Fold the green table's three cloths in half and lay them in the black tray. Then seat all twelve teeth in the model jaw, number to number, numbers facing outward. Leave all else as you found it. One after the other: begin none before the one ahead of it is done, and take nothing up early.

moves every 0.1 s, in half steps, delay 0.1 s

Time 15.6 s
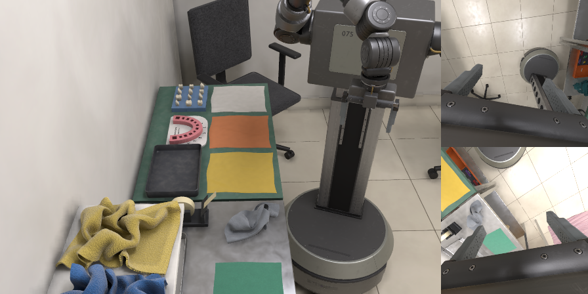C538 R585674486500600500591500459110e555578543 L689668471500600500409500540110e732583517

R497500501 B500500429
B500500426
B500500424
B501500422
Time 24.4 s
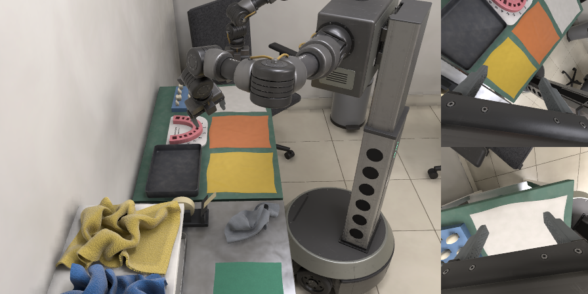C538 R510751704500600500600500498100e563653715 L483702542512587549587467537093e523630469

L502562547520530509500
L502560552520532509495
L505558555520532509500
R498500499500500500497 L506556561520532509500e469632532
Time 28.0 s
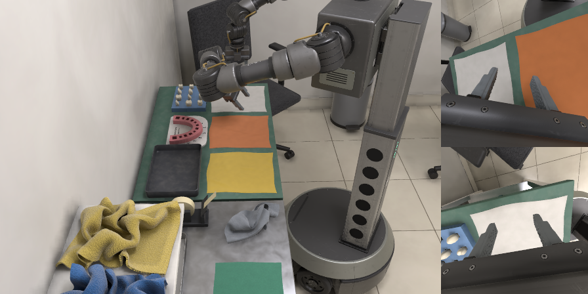C538 R510751705500600500600500498066e564653716 L516752640545586522454544423060e485679565

L505506522504534520500
L501506521504534520497
L499504520504532520500
R501500498500500500496 L499504517504532520500e504458551
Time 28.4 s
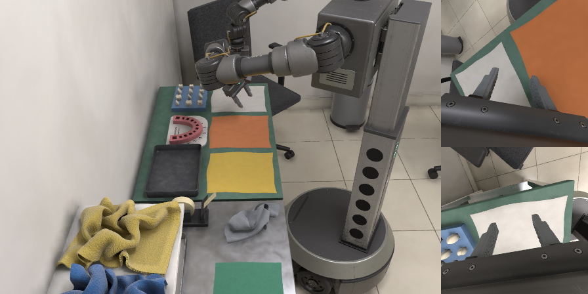C538 R510751705500600500600500498062e563653716 L517753645537592514431538439057e486675576

L498502519504534520500
R500500500 L494502517502534519497
L491502518501532521500
R500500500500500500496 L490500517501532521500
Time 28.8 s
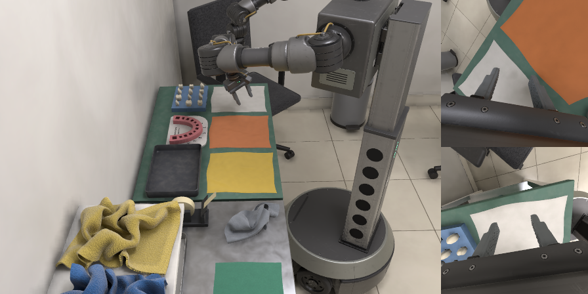C538 R510751704500600500600500498058e563653716 L515753649526596508413527459054e488668586

L488498516501534521500
L486496515499534520500
L483494516499532521500
R500500500500500500496 L482494518499532521496
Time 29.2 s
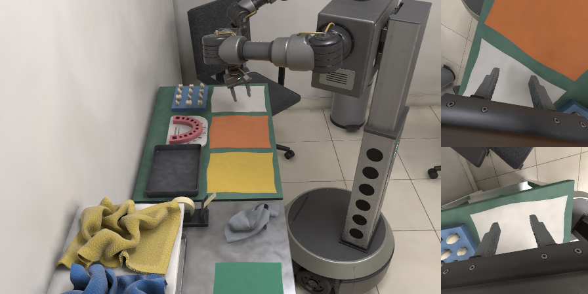C538 R510751704500600500600500498054e563653716 L512753652513599503403513481054e492663595

L481492517499534521500e520468541
L480492515498530519500e520458536
L487494509498518513500e515468529
hold
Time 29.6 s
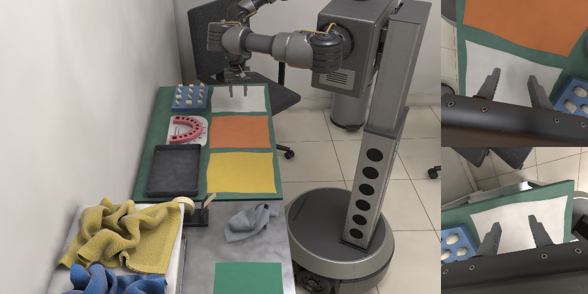C538 R510751704500600500600500498050e563653716 L508751655500600500400500501050e495656602

L500500500
R500498500
hold
hold
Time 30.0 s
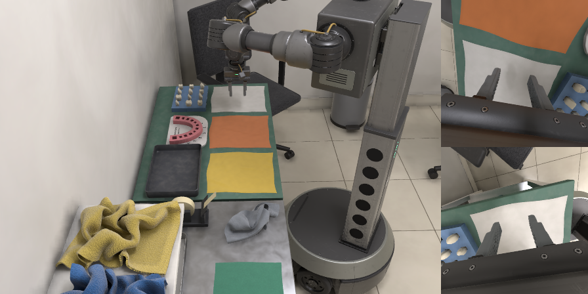C538 R510751704500600500600500498050e563653716 L508751655500600500400500502050e496655602

hold
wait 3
R502500501
hold
hold
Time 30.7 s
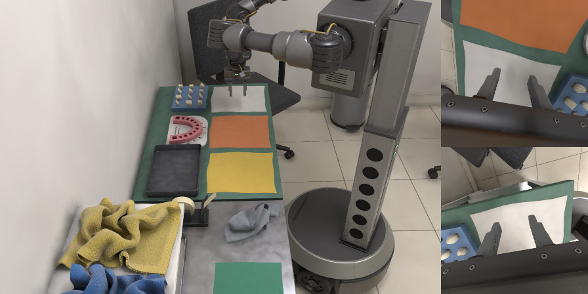C538 R511751705500600500600500498050e564653716 L508751655500600500400500502050e495656602

hold
R501518498 L500518500
R499536497 L500536500
R499544497 L501544498
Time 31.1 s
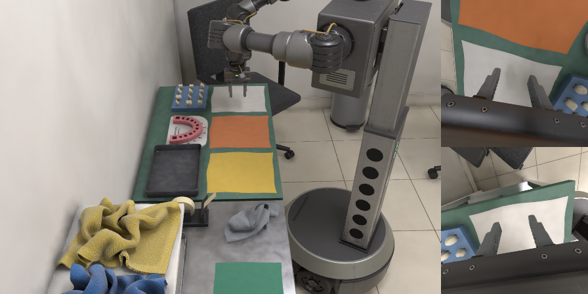C538 R511755704500600500600500498050e563656715 L509755655500600500400500502050e496658603

R499542497 L500542500
R502542496 L500542500
R501542498 L501544498
R501542498e493526486 L501542498
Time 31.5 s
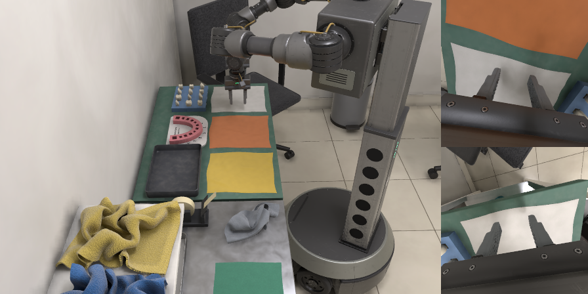C538 R511764704500600500600500498050e562662713 L508764655500600500400500502050e498665604

R499542497e493526483 L500540500502502501500
R498526499 L498526499
hold
hold
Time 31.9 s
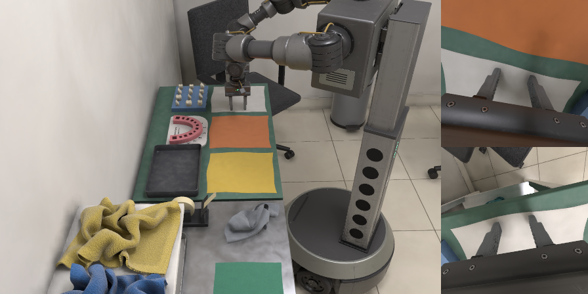C538 R510770704500600500600500498050e561666710 L508770655500600500400500502050e499669604

L502498501
hold
hold
hold
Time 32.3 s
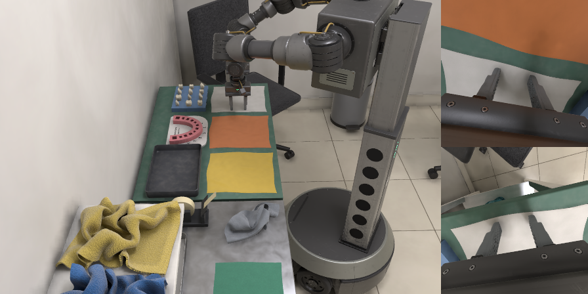C538 R510770704500600500600500498050e561666711 L509770655500600500400500502050e499668604

L501498503
hold
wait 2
L499502497
R501504498
